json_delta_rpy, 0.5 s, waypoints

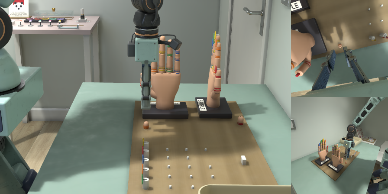R 377 214 98, -1 0 -100, 7 -100 0, 30. Base. Camera 456 -952 546, -6 93 -35, 100 7 0

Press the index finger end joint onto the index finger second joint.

{"arm": {"position": {"x": 1.3, "y": -1.9, "z": -34.6}, "rotation": {"roll": 0.0, "pitch": -0.3, "yaw": 0.0}}, "base": {"forward": 0.0, "left": -0.1, "turn_left": 0.0}}
